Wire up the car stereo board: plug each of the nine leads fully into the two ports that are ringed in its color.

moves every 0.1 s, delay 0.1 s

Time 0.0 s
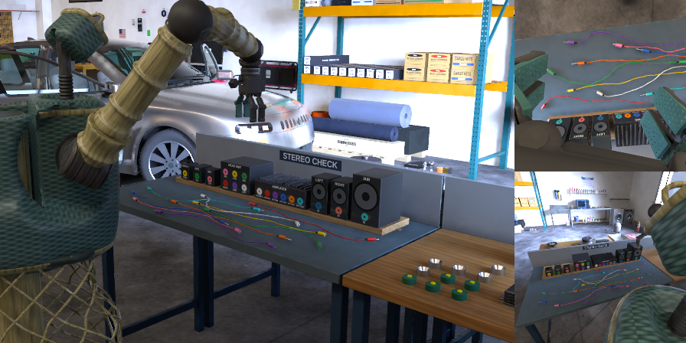C513 R496579766500600500460500592112e459501653

hold
B500500504
B500500514
R500500501 B500500527
R500500503 B499500540
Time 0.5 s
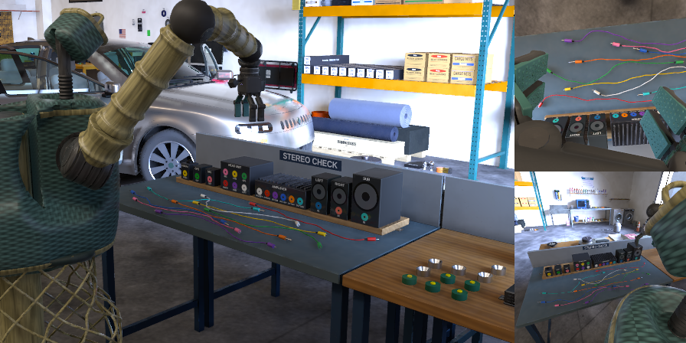C513 R495579770500600501457500590112e460501655

R499500503 B499500551
B499500561
R499500501 B499500568
B499500573
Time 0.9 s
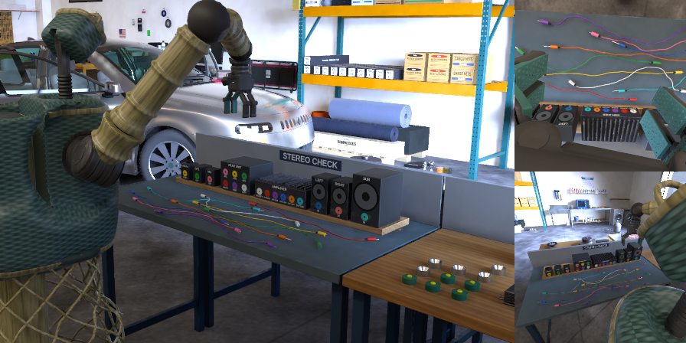C513 R485579795500600501443500582112e469501674

R499500502 B499500574
B499500574
B499500570
B499500565
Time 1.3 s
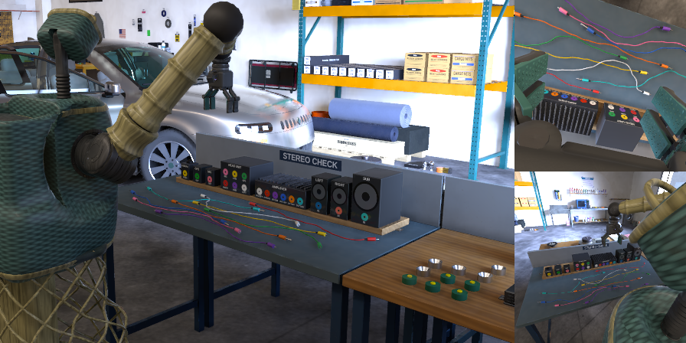C513 R466579825500600500426500567112e477501704

R500499499 B499500556
B499500546
B500500535
R501500499 B500500521
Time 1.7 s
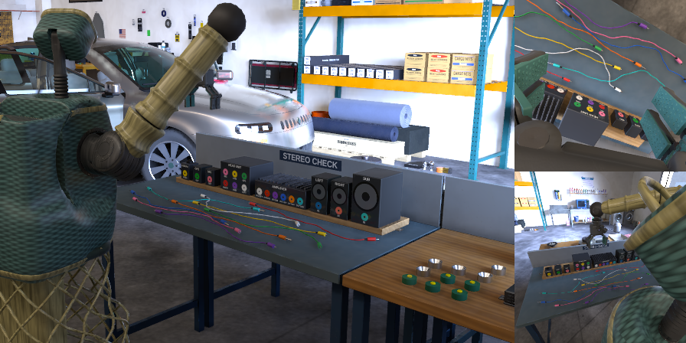C513 R448579844500600500416500555112e479501727

hold
R501500497
hold
hold
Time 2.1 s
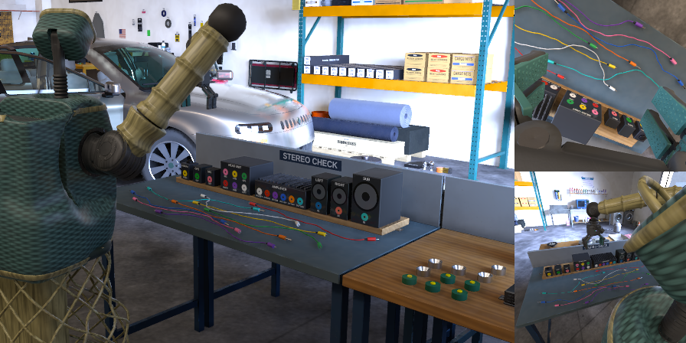C513 R445579845500600500415500553112e479501732

hold
hold
Re485488498
Re471477497
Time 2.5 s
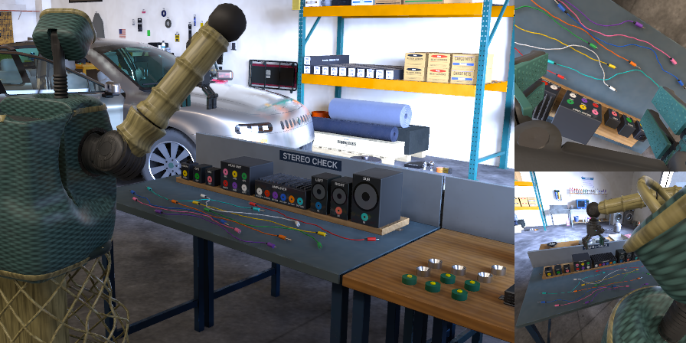C513 R446579845500600500415500553112e479501732

Re465475498
Re464476499
Re464478500
Re463479501
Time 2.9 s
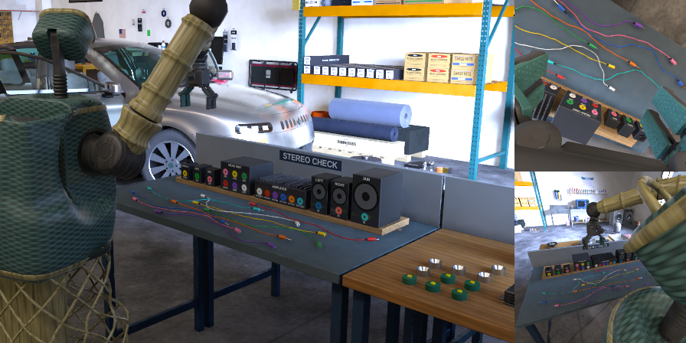C513 R445579846500600500415500553112e465491731

Re462481502
Re461483503
R499499500e461484504
Re461485505
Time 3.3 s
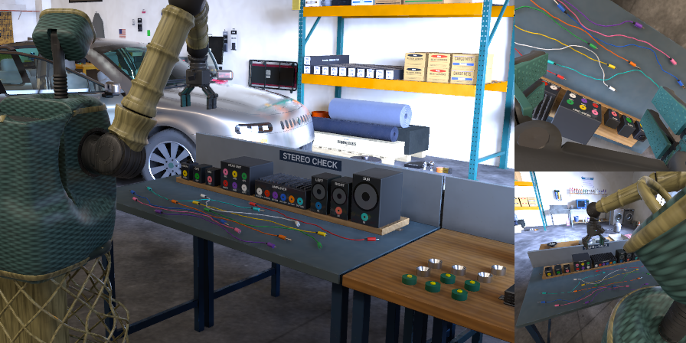C513 R445579845500600500415500553112e449482732

Re460487507
Re460489508
Re460491509
Re460493510
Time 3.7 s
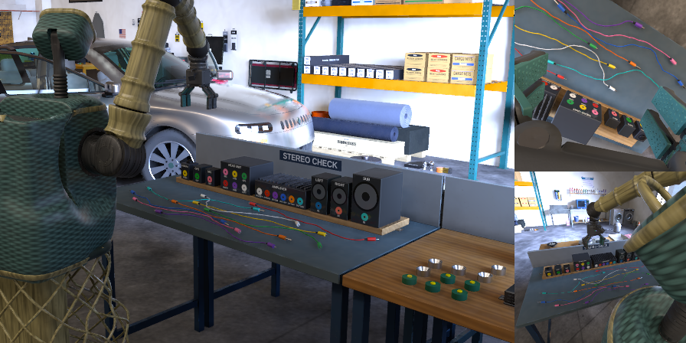C513 R445579845500600500415500553112e432477735

Re461495510
Re468496509
hold
hold
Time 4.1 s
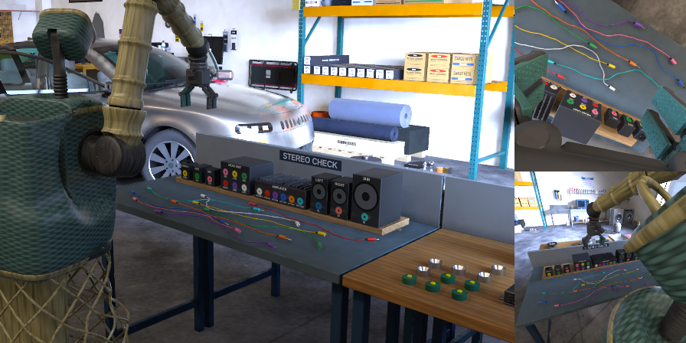C513 R445579846500600501415500553112e416474739

hold
R504496500500502500460
R507494501500505500460
R513505503500510500460
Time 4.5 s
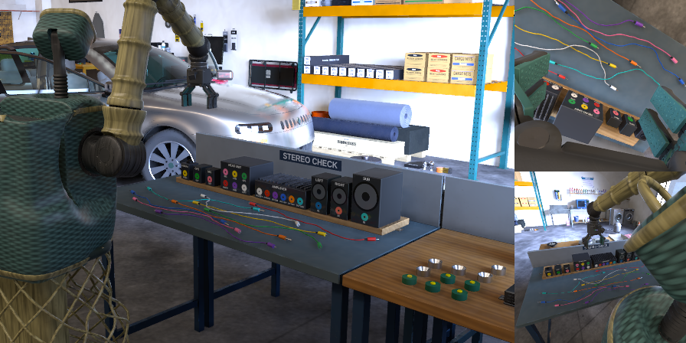C513 R447578846500600501416500555102e415474739

R520519504500514500460
R521530504500517499461
R519535503500518499500
R516537502501518499500
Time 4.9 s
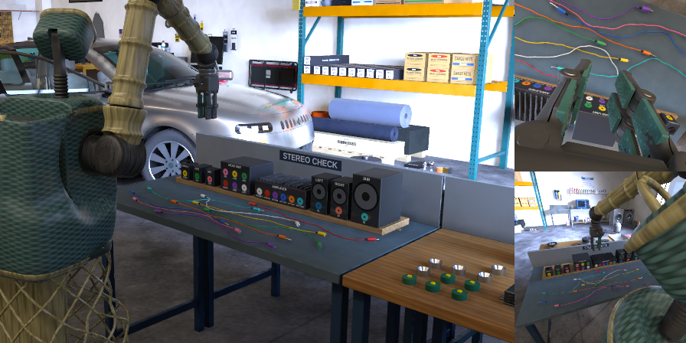C513 R455587847500600500431500572029e415476745

R515537503501518499500
R515538502500519499500
R515538502500519499500
R514538503500518499500
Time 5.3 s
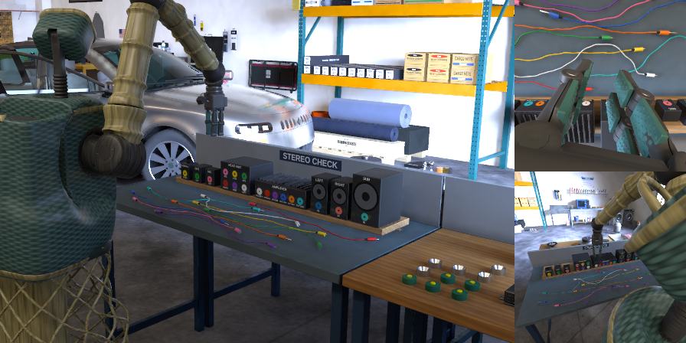C513 R462604848501600500454500589029e414480758

R514538503500518499500
R515538502500519499500
R515538502501519499500
R514538502501518499500
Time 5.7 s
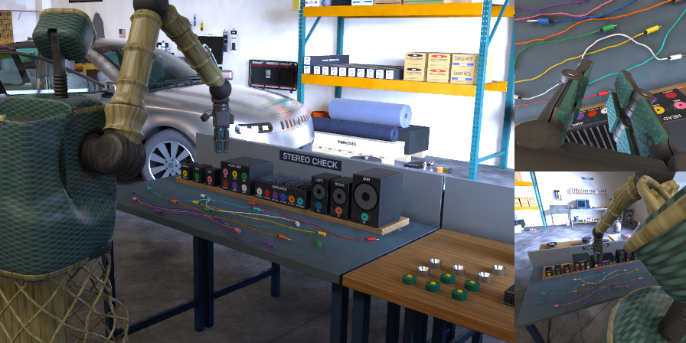C513 R469621849502600500481500598029e415486771

R514537502500518499500
R514538503500518499500
R515538503500519499500
R515538502500519499500
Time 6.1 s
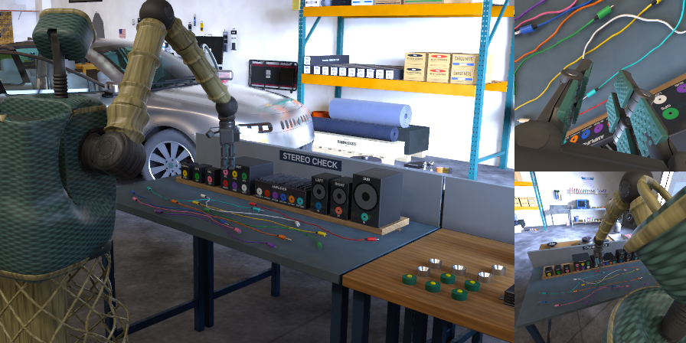C513 R475638851503600499508500600029e417495785

R516537502500518499500
R516537503500518499500
R517536503500518499500
R519536504500518499500
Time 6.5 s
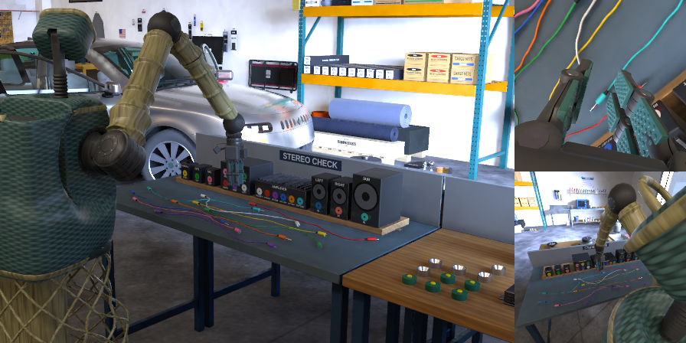C513 R482655852503600498536501593029e421506798

R520534504500518499500
R523529504500517499500
R522523505500516499500
R518515504500512499500
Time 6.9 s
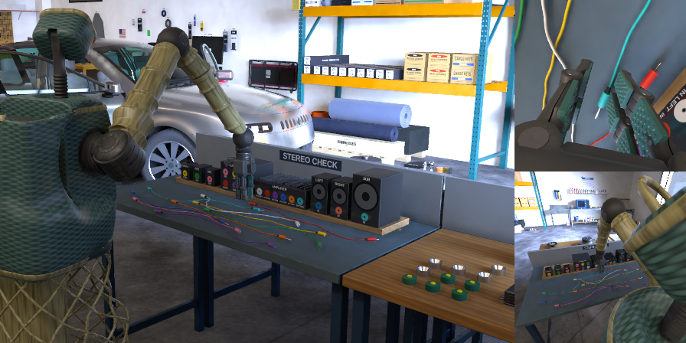C513 R492669854503600497560501580029e427518808

R512507503500506499500
R506501501501503499500
hold
R500499500
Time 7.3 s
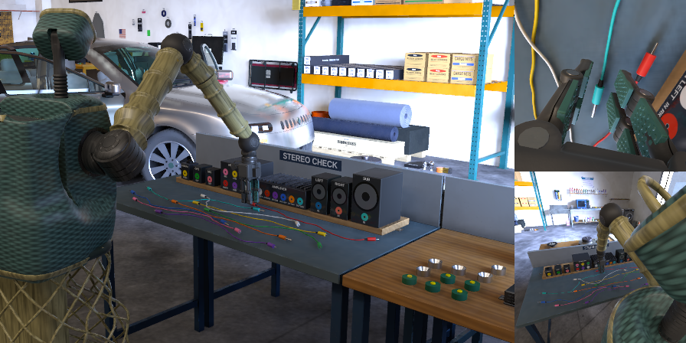C513 R497672855503600497567500574029e430524812

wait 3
R499499500
hold
hold
R499500500
